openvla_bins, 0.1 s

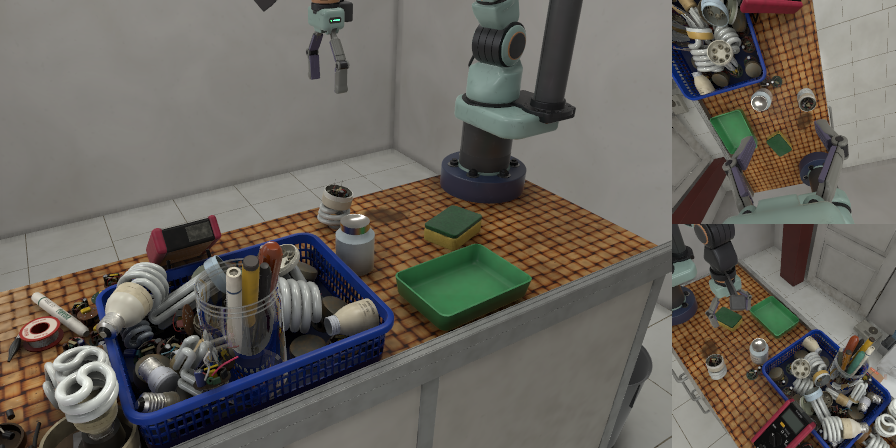R -13 -211 808, 1 87 50, -47 -44 77, 74. Camera 508, -2 -87 -50

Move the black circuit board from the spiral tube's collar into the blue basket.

134 134 140 130 127 133 109
